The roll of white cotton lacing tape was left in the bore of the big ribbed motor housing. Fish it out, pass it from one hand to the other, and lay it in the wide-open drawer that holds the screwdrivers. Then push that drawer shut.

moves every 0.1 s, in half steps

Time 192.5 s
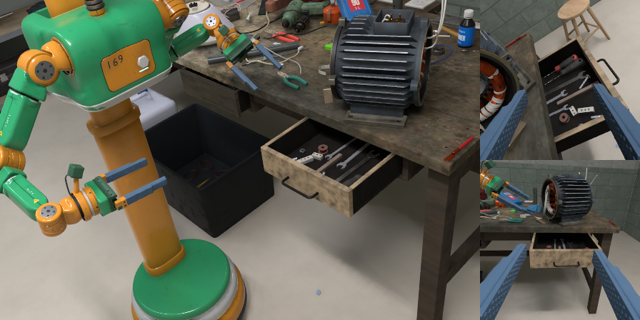C536 R427664473580506560560505420080e346644471 L494667567559549436420539455080e412650589

hold
R500502500
R500504500
R500508500e500508500 Le501506504
R499512502e498514499 L499500502e500512506
R499516502e498518499 Le502514509
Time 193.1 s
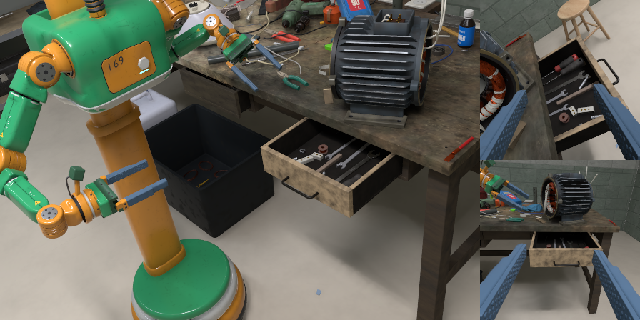C536 R427665473580506560560505420080e346645472 L494667567559549436420539455080e412651589

R500520500e500520500 Le501514511
R500524500e500524500 L502498501e503518513
R500526500e500526500 Le505522514
R500530500e498530499 Le504524516
R500534500e500534500 Le504524518
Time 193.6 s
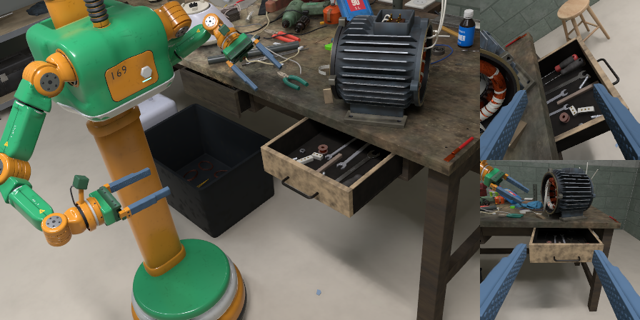C536 R427672473580506560560505420080e346652471 L494667567559549436419539455080e413656593

R500536500e500536500 Le505526520
R500538500e498538499 L501498502e507528521
R500540500e498540499 Le508528523
R499544502e500542500 Le508528523
R499544502e502542501 Le508526523
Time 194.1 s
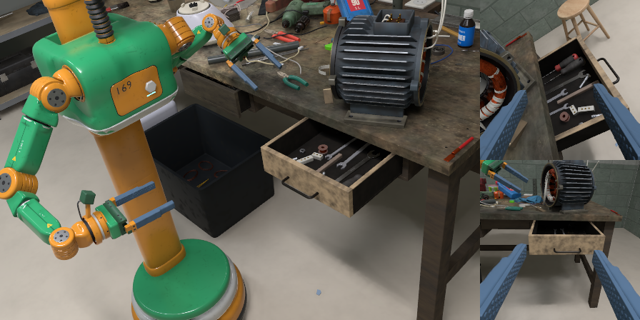C536 R427682473580506560560505420080e346662472 L494667567559550436419539456080e415663599

R500546500e502542501 L502498501e510524523
R500548500e502544501 L502498501499498498500e510524523
R500546500e502544501 Le510524523
R500548500e502544501 Le514522525
R500544500e500542500 Le516520525
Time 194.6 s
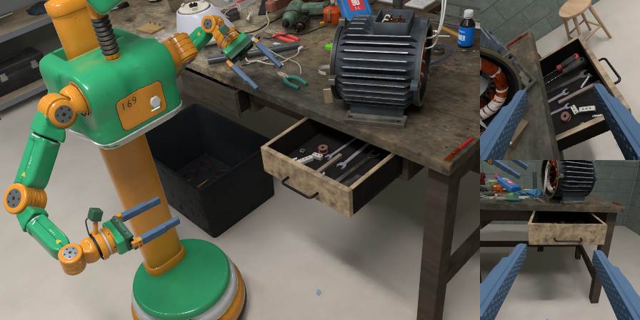C536 R427695473580506560560505420080e347674472 L494667567559550437420539455080e418668606

R500542500e500542500 Le517518523
R500542500e500542500 L502500501e517518523
R500542500e500542500 Le515516523
R500540500e498542499 Le515516521
R500542500e498542499 Le515516521
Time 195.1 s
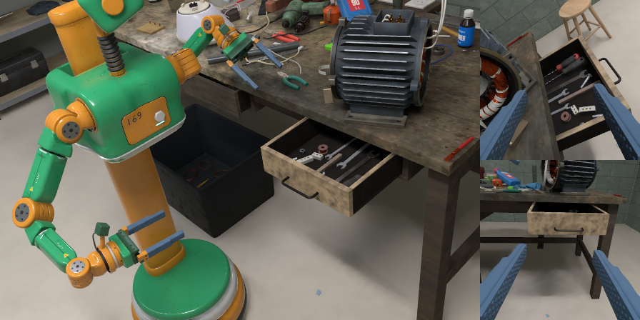C536 R427706473580506560560505420080e347685472 L494667567559550437419539455080e422672612

R500540500e498542499 Le516514519
R500536500e496540499 Le514514516
R500536500e496540499 Le519518515
R500532500e496536499 Le524520513
R500528500e498530499 Le527522509
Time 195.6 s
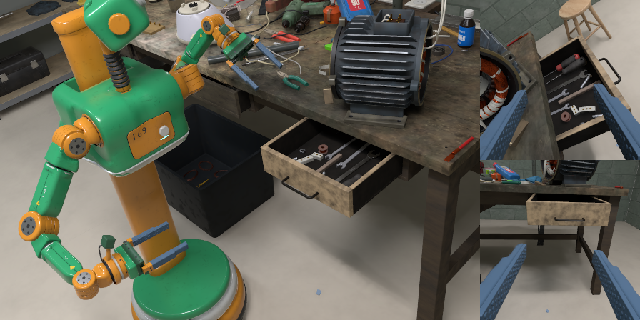C536 R427715473580506560560505420080e346695471 L494667567559550437419539455080e427675617

R499524502e499524502 Le526520505
R499522502e501520502 Le522518504
R498518499e500518500 Le518514503
R498516499e500514500
R500510500e500510500
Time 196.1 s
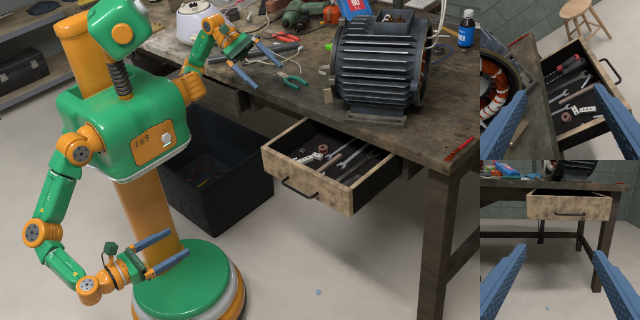C536 R427720473580506560560505420080e346700471 L494667567559550436419539455080e432679618

R500506500
hold
hold
hold
R505502503501500502500 L506502502496498499500e511512497
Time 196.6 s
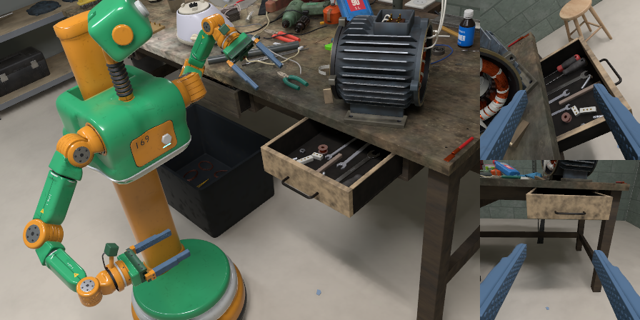C536 R427721473580506560560505420080e346701472 L494667567559549436420539455080e432679618

R512502508505502505497 L513502506494496498491e516520496
R524500513509504511500 L526502511490490499500e520524495
R533500517514506516495 L537502516485484500489e523530492
R541500524519508522500 L548504521479480501500e526540486
R548500528522510527497 L555504525475476500490e528544481
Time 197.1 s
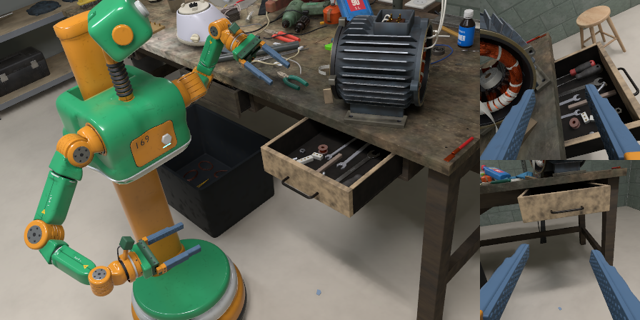C536 R435721477581511558554523419071e347701471 L503668571567540437426532441051e438686616

R552500529523512529500 L561504529473472499500e519538482
R554500529523512529496 L562504529473472499489
R552500531524510527500 L560506531475472500500
R552498531524510527497 L560504531476472498490
R552500531524512527500 L560504531476472498500
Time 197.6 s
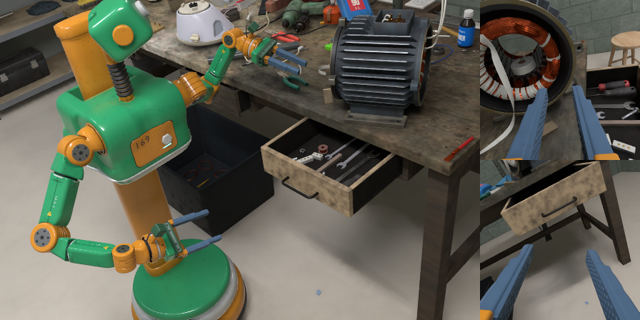C536 R449721486582521554537552423064e351701468 L520669578581526447442515420029e441694613

R554500531524512527497 L558504532473472499493
R554500531524510527500 L550504528477476500500
R552498531524510527496 L541502524482480497500
R550498528523512529500 L529502516488484499500
R550498530523512529497 L516502510492490500500
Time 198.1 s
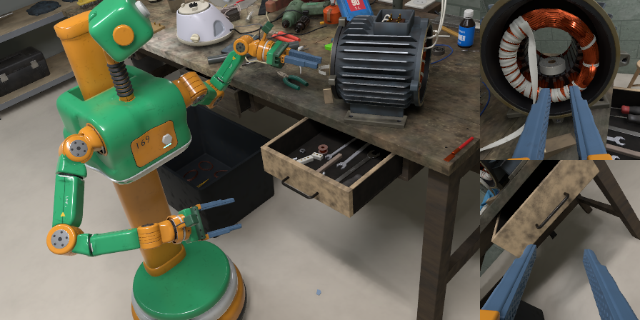C536 R464721494580531552514574434054e363700463 L531669584589518458457501410022e444697610

R550500530524510527500 L505500505496494499500
R552500531524510527496 L499500502498498499497
R549500532521510529500
R551498533523510529497
R552498531524512527500
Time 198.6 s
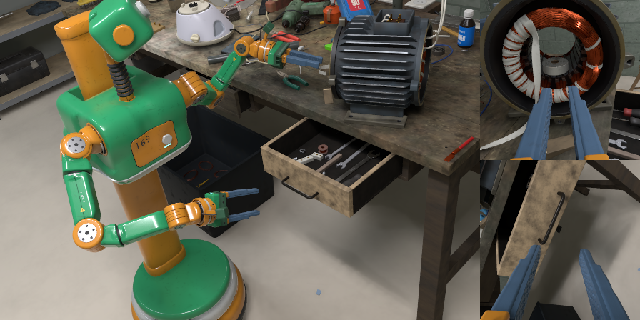C536 R478721502575540553489587451047e380697461 L532670584589517458458500409019e444697610

R552500531523512529496
R553502535521510529500
R556506538522510527497
R561516541517510521500
R561524541511508513497
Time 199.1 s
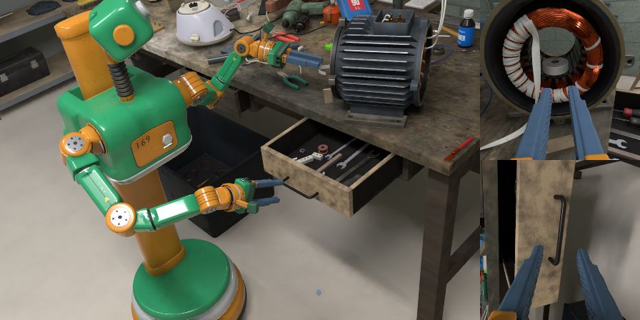C536 R493723513570546555466589469037e399695469 L532670584589517459458500409019e444697610

R555528542506504508500
R544528535
R532524525
R521516516
R511508507
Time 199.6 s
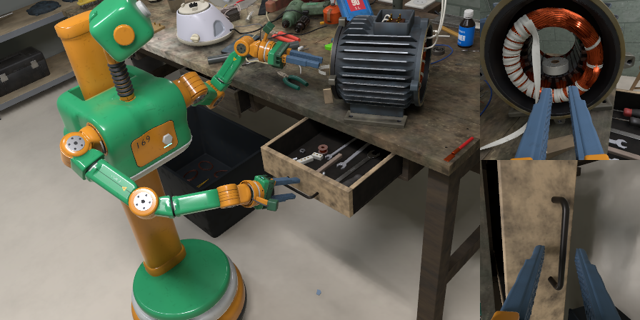C536 R502729520569547555463588471037e410694481 L532670584589517459458500409019e444697610

hold
hold
R498500499500500500463
hold
hold
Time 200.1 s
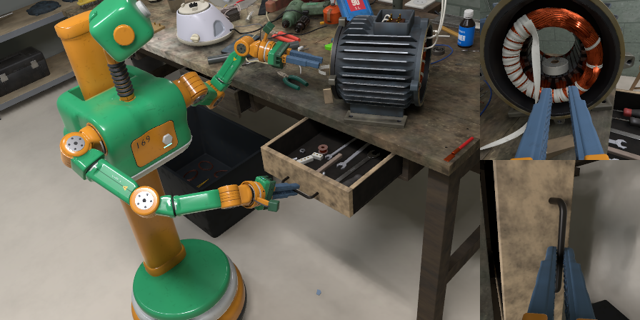C536 R503730520569547555463588471008e411694482 L532670584589517458458500409019e444697610

hold
R499494502500502500500
L498498501
hold
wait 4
L494498500
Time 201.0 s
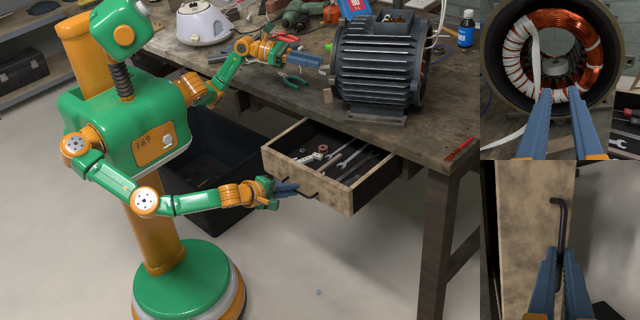C536 R503730520569548555464588469008e411694482 L532670584589517458458500409019e444697610

hold
hold
hold
R491494495 L505500497
R483496487 L514502493
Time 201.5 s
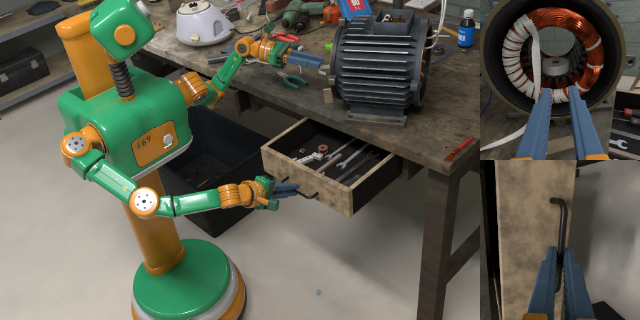C536 R502730519569548555464588469008e410694481 L533670584589518458458499409019e444697610

R466496472 L525502486
R453496460 L531500477
R447498457 L536500475501498498500
R449498457 L539504477
R451500460 L541504478
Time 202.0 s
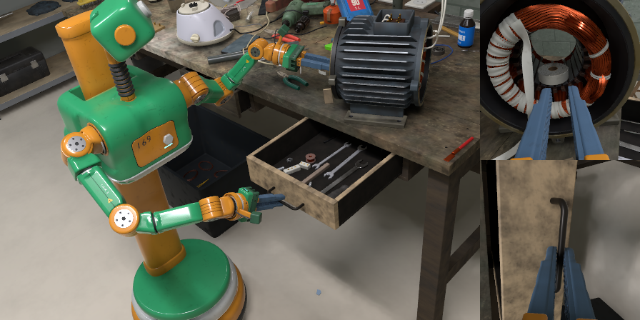C536 R491730509570547554465588470008e399697471 L543671578589517459458499409019e451695610

R454500463 L539504479
R463500469 L529502483
R473502478 L520502489
R486502490 L507500496
hold
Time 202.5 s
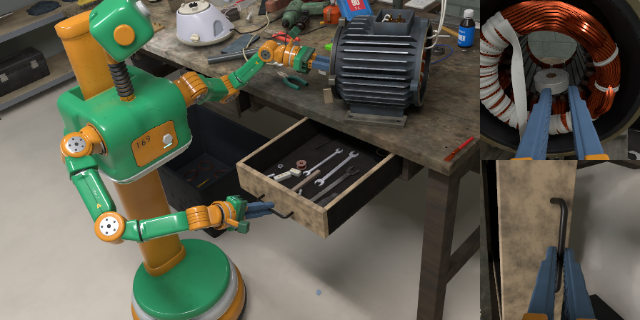C536 R485730504570546554465589470008e392698467 L549672575590517459458499409019e457694609

hold
R494502498503500505527 L508496500500500500513
R494500498503500505530 L519494499500500500536
R491496494 L532490498
R486492490502500501511 L540488498501500498514
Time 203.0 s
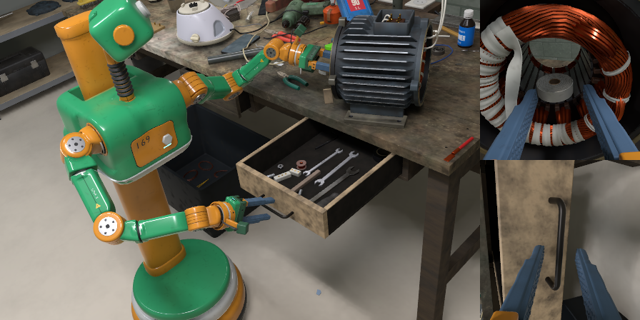C536 R483729503569547555463588471044e391698466 L555671574589517459458499409063e460691609

R474484481500500500500 L548492492
R464472474498500499511 L549498486
R459452474495496497500 L546502482
R463434484491492494511 L540506482
R475420500484488490500 L528512489
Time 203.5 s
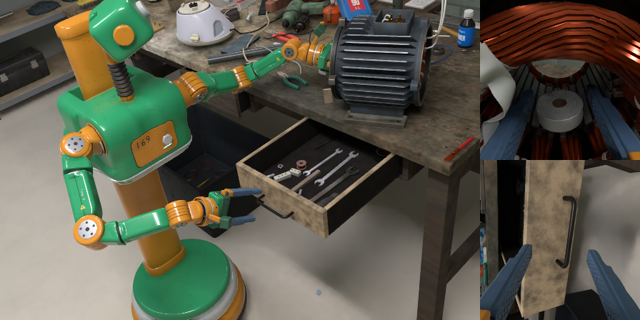C536 R475718497569548554467588465067e383693460 L567672570589517458458500409064e469685606

R490412514480486488507 L514514495500500500497
R495420517480488488500 L502514499
R496434515484490490500 L498510499
R497454512490492491500 L496506499
R500470508495494495500
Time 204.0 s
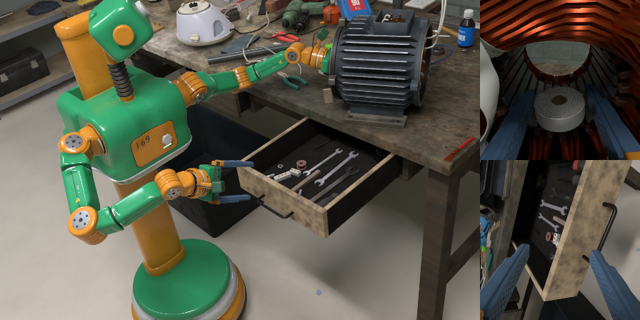C536 R474701500569550553478584450074e385684456 L568674570590516458458499409060e470686606

R499486504499496498500
R499496502501498498503
hold
R498500499500500500500 L498502499502500501490
L498502499502500501490
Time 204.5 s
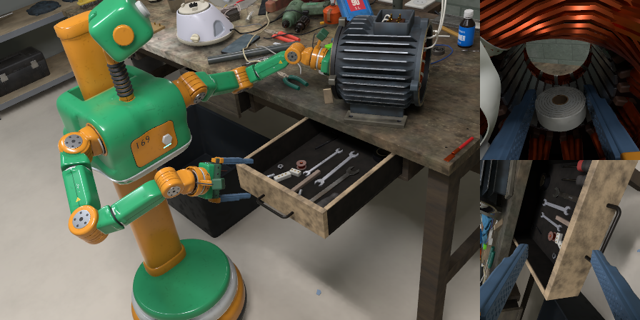C536 R474700500568550553479584450077e385683456 L568674570590516459458500409057e470686606

L498502499501500502490
R498500501 L498502501501500502490
L498502501500500500490
hold
hold
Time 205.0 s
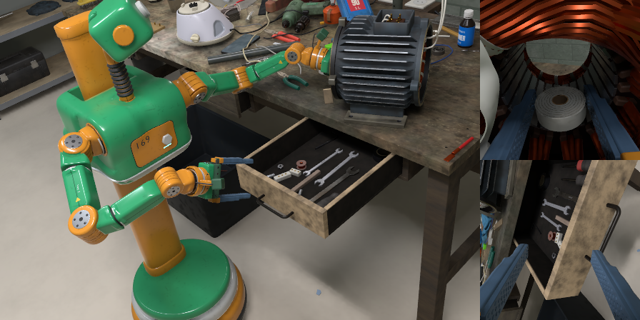C536 R474700500568550553479584450077e385683456 L568674570590516459458500409057e470686606

L498502499
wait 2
L493494502
L484486506
L465480513
L447480519
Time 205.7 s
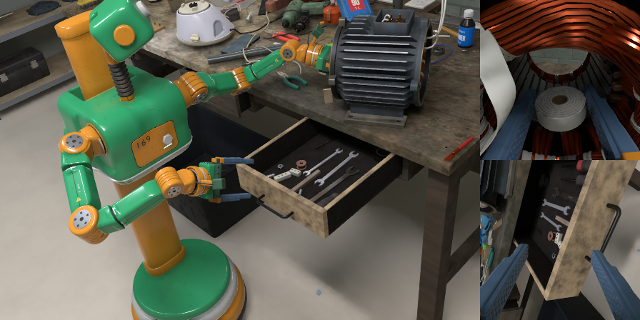C536 R474700500568550554479584450077e385683456 L564672572590517459458500409057e468687607

L429486526e455522515
L417492529
L413496532
L411496530
L409498515504508501500
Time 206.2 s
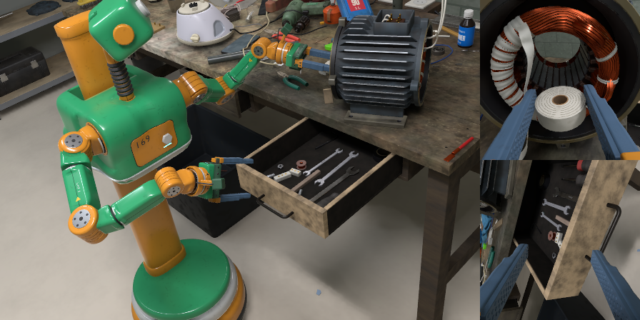C536 R474700501568550554479584450077e385683456 L542670580590516459458500409057e453695610

R498498499 L410498496508514502500
R501492504497498497500 L422498466514524504500
R504486509495496497500 L437498442517530505500
R509472519489494493500 L445500427520534503500
R514458526484492490500 L448500426520534503500
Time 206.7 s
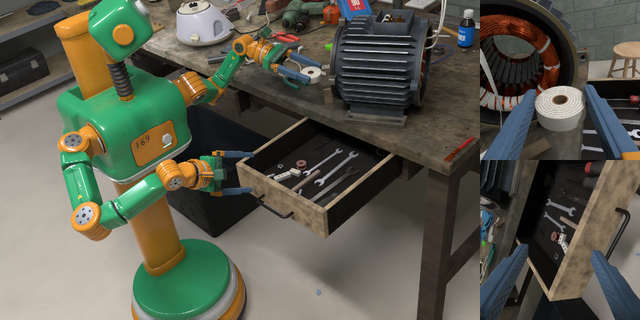C536 R476697502568550553482582446077e388681456 L526670570580525446442510419057e446695611

R519444538479488486500 L450500426522536504500
R523436544475484485500 L451500429522536504500
R525430546474482483500 L450500431520536503500
R525428546474484483500 L452500433520534503500
R523428546474484483500 L454500434520534503500e546472500
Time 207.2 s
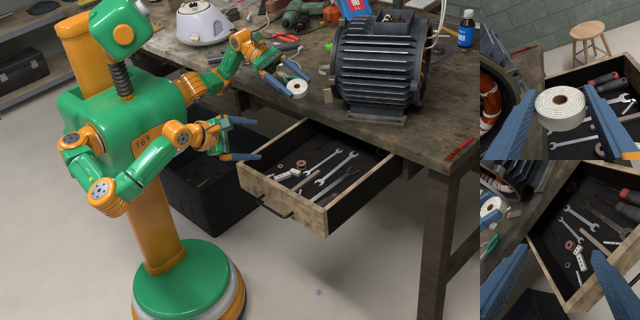C536 R483679515567554550502567426077e400669460 L513671551559541430420522445057e453688613

R523430546474484483500 L456500434520536503500e553472494
R520440541478486484500 L457500437520536503500
R518448534481488485500 L457500437520534503500
R511464522489492489500 L455500438520534503500
R505476512494496492500 L456500440517534505500
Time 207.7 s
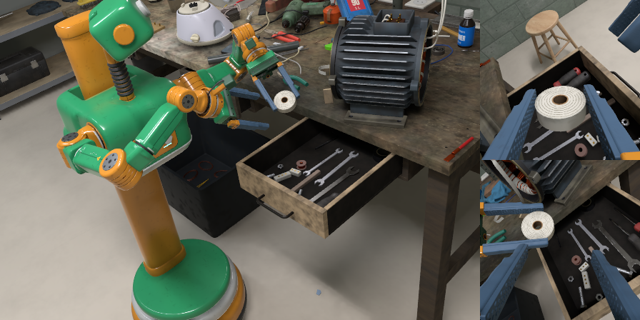C536 R488667523568555548518552416077e409657467 L502672535536556425407527476057e466678611

R500488506 L461500446515530504500
L468500456514524502500
L477500471510518501500
L482500481506512502500
hold
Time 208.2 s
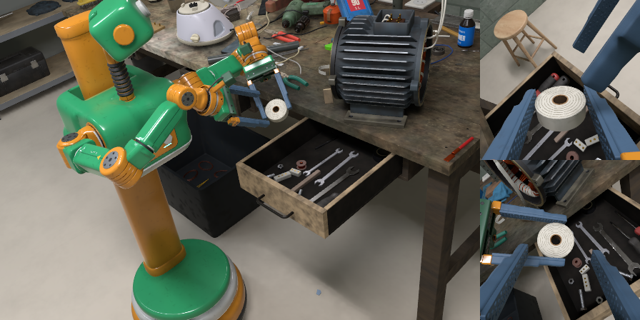C536 R488666523569554548518551416077e410656468 L496672527522564427404526494057e475670606

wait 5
R496498499
hold
hold
hold
R500504506
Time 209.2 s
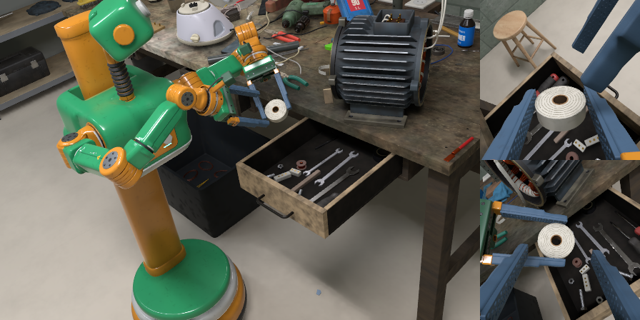C536 R488665523569554548518551416077e410656468 L496672527522564426404526494057e475670606

R507510512500498500497
R518520524
R527526530500500500497
R530528529
R527524524
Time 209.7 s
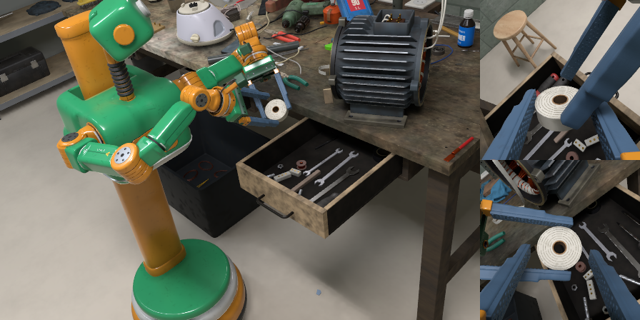C536 R494671530568555549519551416071e414658473 L496672527522564427404526494057e475670606

R521518516
R513512512
R507506506
R501502502501502498497
R498500499
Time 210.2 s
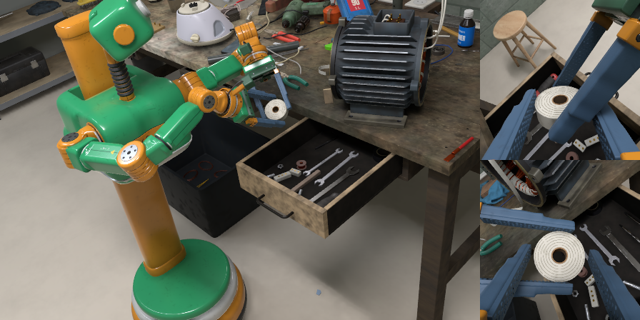C536 R498674532568554549519551416070e416659476 L496672527522564426404526494057e475669606

R496498499498500499460
R496498499498500499460
R498500499500500500490
R498500499500500500490
R496500499500500500490
hold
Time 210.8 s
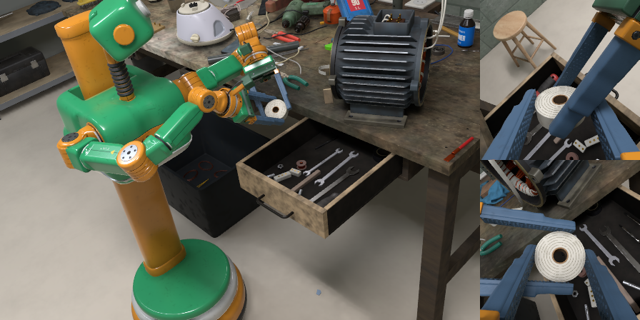C536 R497674532569554549519551416057e416659476 L496672526522564426404526494057e475670606

hold
hold
hold
L498498501500500500518
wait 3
L495496503
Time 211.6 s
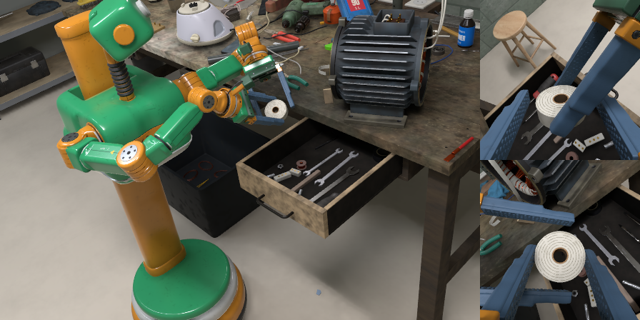C536 R497674532569554548519551416057e416659476 L496672527522564426404526494075e475670606

L493490511
L489478524
L485464539
R498500501498498499500 L486452552
R496506501496498499500 L491444558502502501500
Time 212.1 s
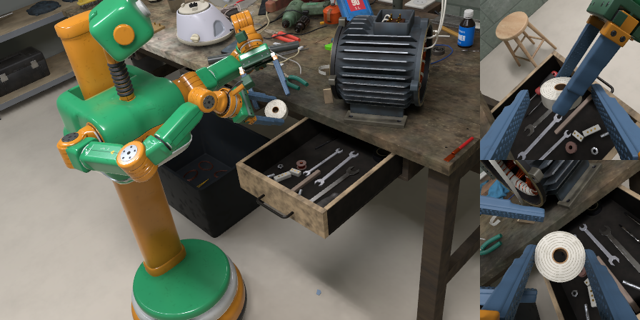C536 R497674532568554549519551416057e416659476 L494665535522564426404526494075e475669606

R494514500492494498500 L513454537507504506500
R491524502488490497500 L545474502512508509500
R491536502482486497500 L566488477515508512500
R489546503476482496500 L570494471516506510500
R486552507474478497500 L556496478512504508500
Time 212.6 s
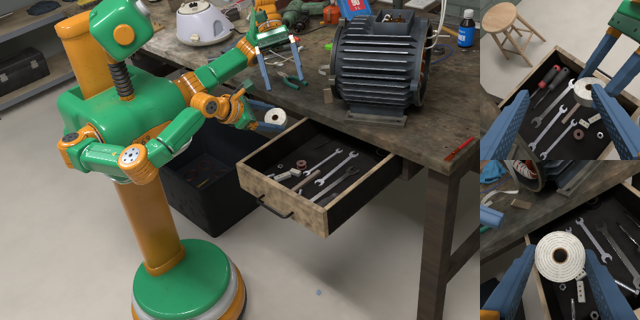C536 R496680532566558548527541413057e416661476 L504658536512571431402519502075e482658597

R484552506474476497500 L537496485507502504500
R484552506472478495500 L521498493
R484552506472478495500
R486554507472478495500
R486558505472478497500
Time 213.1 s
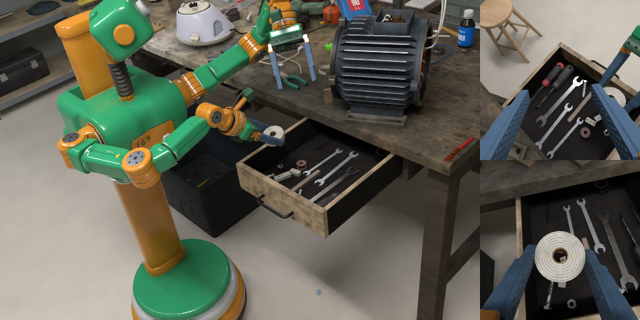C536 R493696534558567545549516414057e417665477 L511658534508575434401515505075e484654593

R490566506474480495500
R495576509478482496500
R501580511484486498500
R509580513
R511570513496498499500
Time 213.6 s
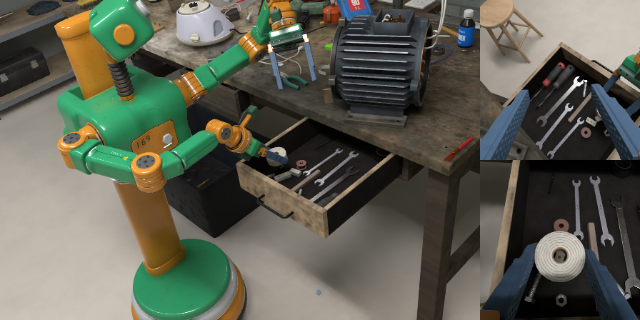C536 R493715537554573542561501421057e419672481 L511658534509575434401516504075e484654593

R509560511
R505546505
R500530500
R498516499
R498506499
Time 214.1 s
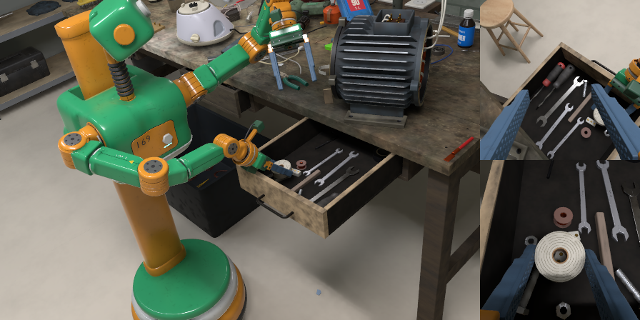C536 R495726538554573541561499421057e420678485 L511658534509575434401516504075e484654593

hold
hold
R498500501500500500510
hold
hold
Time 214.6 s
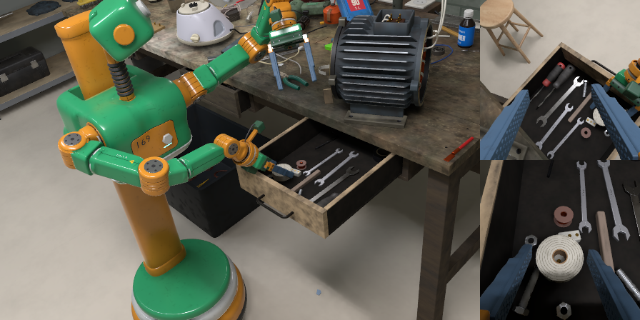C536 R495727539554574541561500421067e420678485 L511658534509575434401516505075e484654593

R498498499
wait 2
R496498499
R494490498
R493478496
R488460492
